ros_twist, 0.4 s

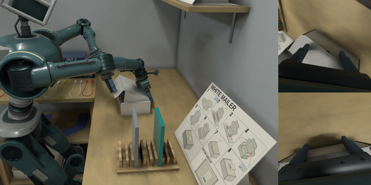R 603 94 57, 35 -1 -94, -2 -100 0, 100. L 396 103 105, 38 -40 -83, -9 88 -46, 91. Base. Camera 294 -1061 664, 19 88 -44, 98 -20 2

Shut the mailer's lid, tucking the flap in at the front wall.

right_twist: {linear: {x: 0.002, y: 0.000, z: -0.011}, angular: {x: 0.00, y: 0.00, z: 0.00}}
right_gripper: {position: 0.100}
left_twist: {linear: {x: 0.034, y: -0.009, z: 0.022}, angular: {x: 0.60, y: 0.01, z: 0.29}}
left_gripper: {position: 0.090}
cmd_vel: {linear: {x: 0.000, y: 0.000}, angular: {z: 0.000}}
